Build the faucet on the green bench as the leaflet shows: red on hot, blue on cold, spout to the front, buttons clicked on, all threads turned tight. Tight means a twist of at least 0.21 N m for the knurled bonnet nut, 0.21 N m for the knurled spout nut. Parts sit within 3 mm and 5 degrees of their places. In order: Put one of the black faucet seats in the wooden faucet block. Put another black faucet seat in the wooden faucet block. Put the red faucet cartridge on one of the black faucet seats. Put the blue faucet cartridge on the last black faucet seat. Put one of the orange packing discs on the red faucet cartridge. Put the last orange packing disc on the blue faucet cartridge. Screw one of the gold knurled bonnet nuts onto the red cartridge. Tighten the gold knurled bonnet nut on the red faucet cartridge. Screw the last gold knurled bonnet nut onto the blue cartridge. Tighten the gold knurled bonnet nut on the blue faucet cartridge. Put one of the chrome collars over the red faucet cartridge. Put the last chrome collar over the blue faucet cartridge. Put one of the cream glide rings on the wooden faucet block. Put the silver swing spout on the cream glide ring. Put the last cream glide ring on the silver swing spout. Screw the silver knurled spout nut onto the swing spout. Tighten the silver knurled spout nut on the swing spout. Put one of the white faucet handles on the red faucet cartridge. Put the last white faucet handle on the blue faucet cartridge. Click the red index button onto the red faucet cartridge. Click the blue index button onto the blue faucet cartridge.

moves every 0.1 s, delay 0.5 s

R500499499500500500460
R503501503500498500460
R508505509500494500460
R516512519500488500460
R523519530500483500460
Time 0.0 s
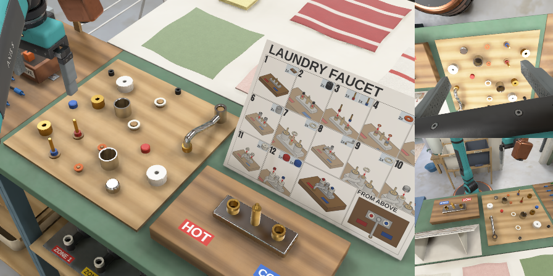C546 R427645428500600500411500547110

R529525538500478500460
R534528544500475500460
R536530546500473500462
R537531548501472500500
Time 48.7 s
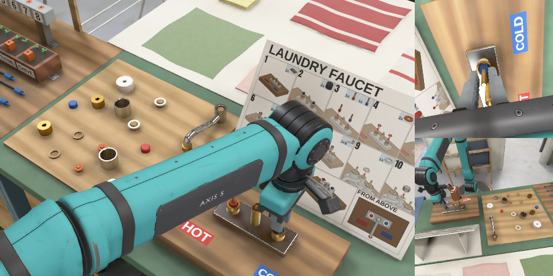C546 R534692384500600500442500418016

R445489536500500500500
R442498538
R441502539
R441505540
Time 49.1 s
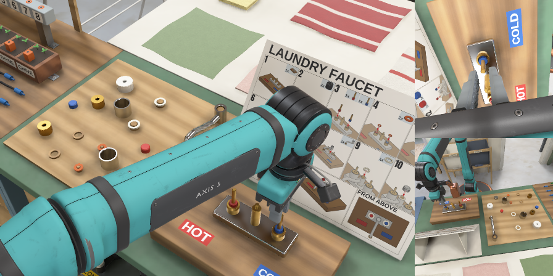C546 R531684386500600500443500418028

R441505540
R441505539
R441505539
R441505539
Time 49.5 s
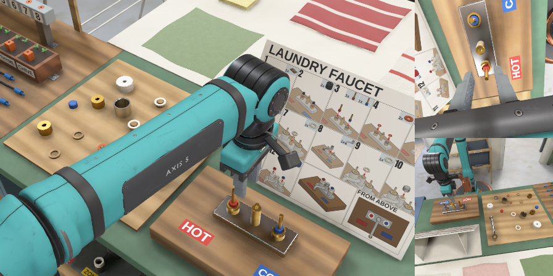C546 R515678397501600500442500418032

R441505540
R442506540
R442505540
R442505539
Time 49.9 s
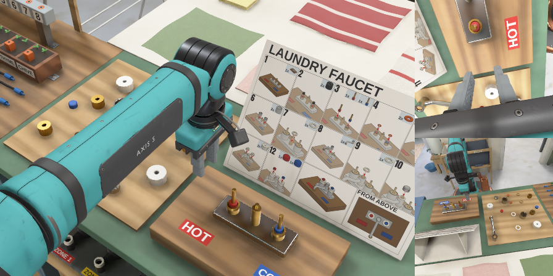C546 R497680410501600499442500418032

R441506539
R441508539
R442512539
R445516538
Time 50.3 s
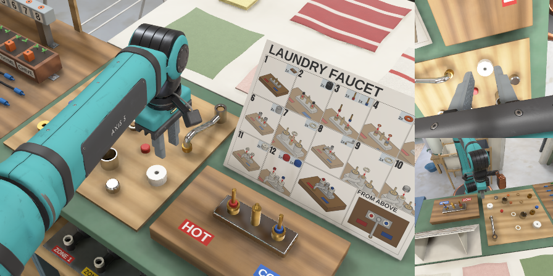C546 R478682423501600499442500418032

R451524533
R460530527
R473530518
R485526510
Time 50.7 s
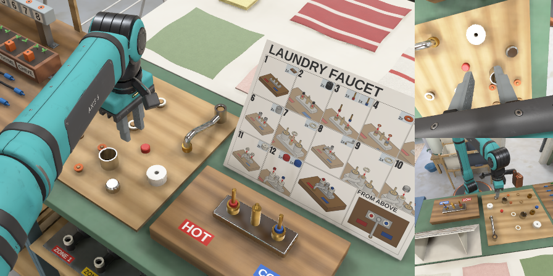C546 R459684436501600500442500418032

R494516503
hold
R500502499
hold
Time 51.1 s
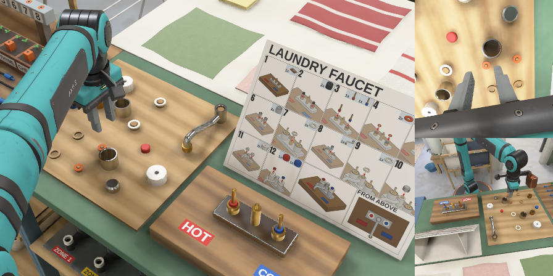C546 R442691447501600500443500418032

hold
hold
hold
hold
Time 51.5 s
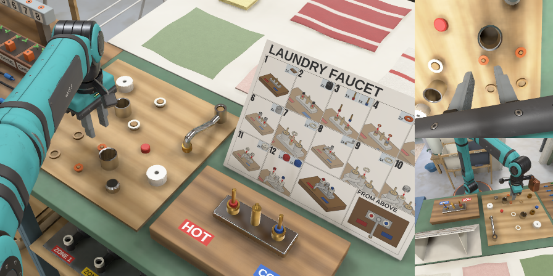C546 R438698450500600500442500418032

R501498498
hold
hold
R501499499
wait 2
R501507499
R501515499
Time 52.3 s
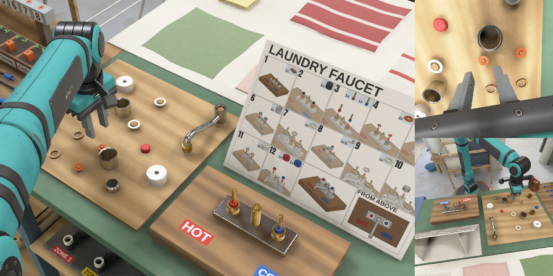C546 R439698450500600500442500418032

R501527499
R500533498
R500531498
R500525498
R500516499
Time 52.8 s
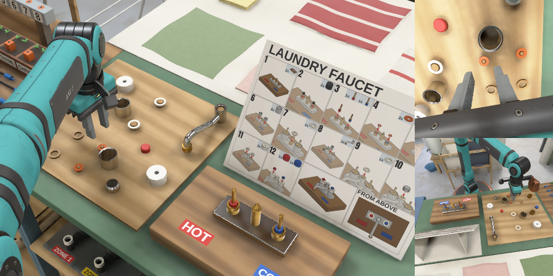C546 R439699450500600500442500418032

R500509499
R500504499
hold
hold
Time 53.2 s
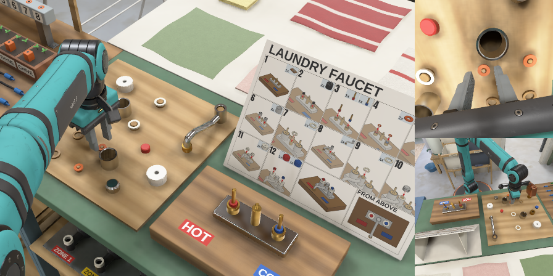C546 R439709450500600500442500418032

R501499499500500500478
hold
hold
R500498499
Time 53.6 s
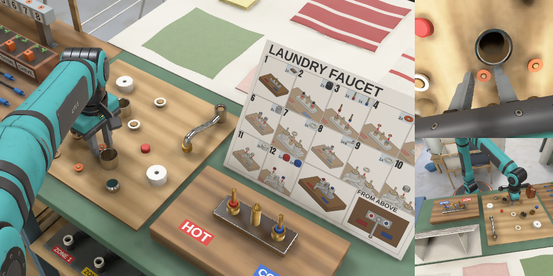C546 R439713450500600500442500418032

hold
hold
hold
R500489499
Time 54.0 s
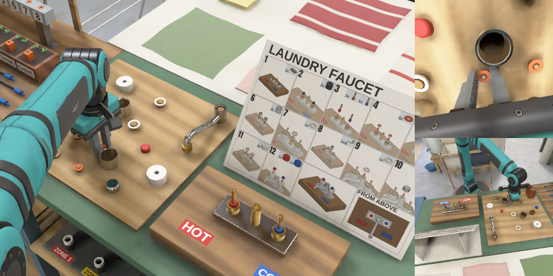C546 R439713450500600500442500418020

R501477499
R501459498
R504446496
R512438490
R522437484
R535445475
R545455468
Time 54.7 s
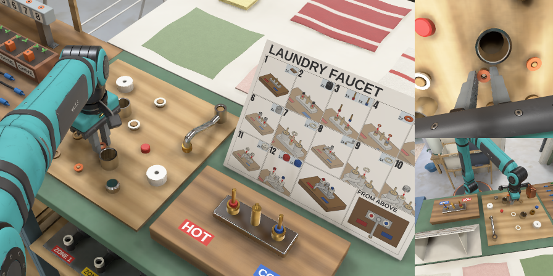C546 R439711450500600500442500418020

R553468462
R558477459
R560485458
R561488457
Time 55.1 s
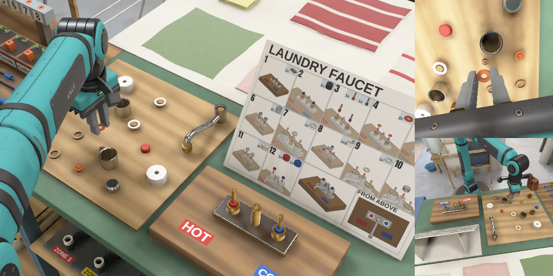C546 R442693448500600500442500418020

R561490457
R561491456
R561492457
R561492457
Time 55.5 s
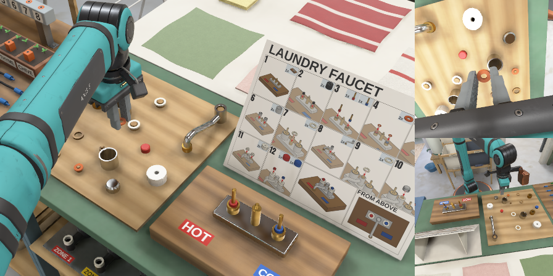C546 R457680437499600500442500418020

R561492457
R560493457
R558497459
R553501462
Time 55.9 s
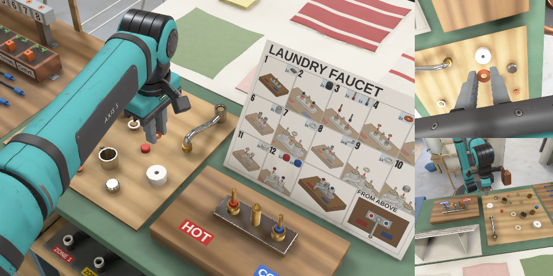C546 R477677423499600500443500418020

R540507471
R527511481
R513510490
hold
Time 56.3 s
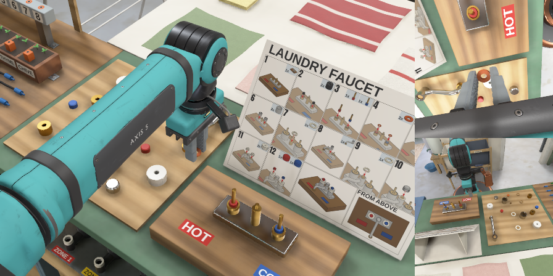C546 R497674410499600501443500418020

R501502498
hold
hold
hold
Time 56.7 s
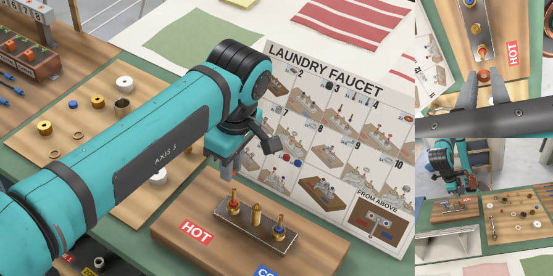C546 R512675400499600500442500418020

hold
R499499500
hold
hold
R499508499
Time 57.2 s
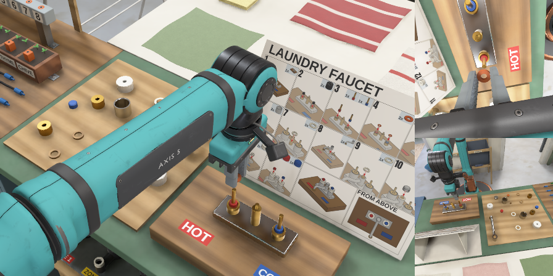C546 R513677399500600500442500418020

R499516499
R499521499
R499520499
R499514499
R499509499
R499504499
R499503499
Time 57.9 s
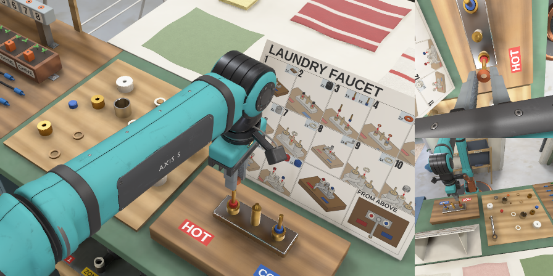C546 R513680399500600500442500418020

hold
R499501499
hold
hold
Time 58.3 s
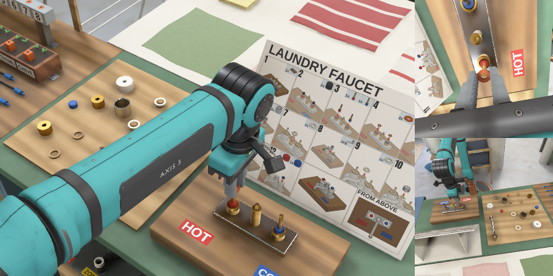C546 R513685399500600500442500418020

hold
R500507500
R500515500
R500523500
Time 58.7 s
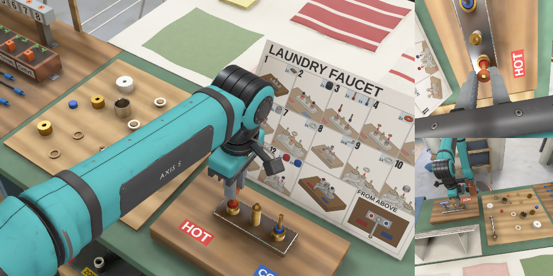C546 R513686399500600500442500418020

R499524499
R499519499
R499512499
hold
R499502499500500500510
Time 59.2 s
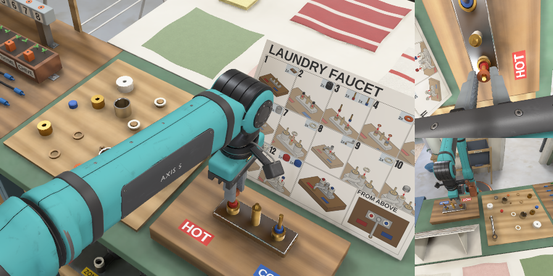C546 R513689399500600500442500418020

R499500499500500500509
hold
hold
hold
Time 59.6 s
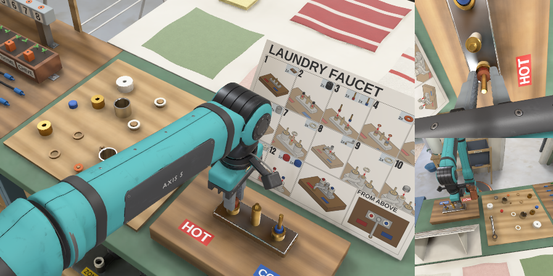C546 R513695399500600500442500418020

hold
hold
hold
R500489499
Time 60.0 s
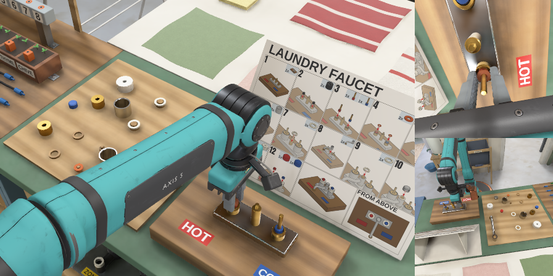C546 R513696399500600500442500418029

R499478500
R494462502
R486453505500500500503
R469457512
R453468519
R440484524
R435495526
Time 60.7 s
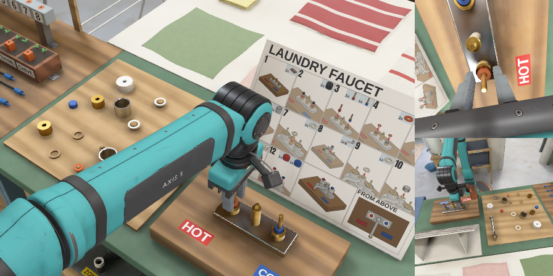C546 R513694399500600500442500418029

R433502527
R433506527
R432507528
R432507527
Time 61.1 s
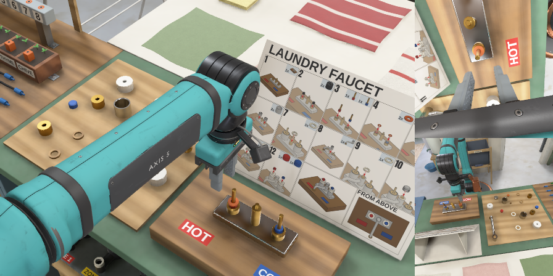C546 R505680402500600500442500418032

R432507528
R432507527
R433508527
R433509527
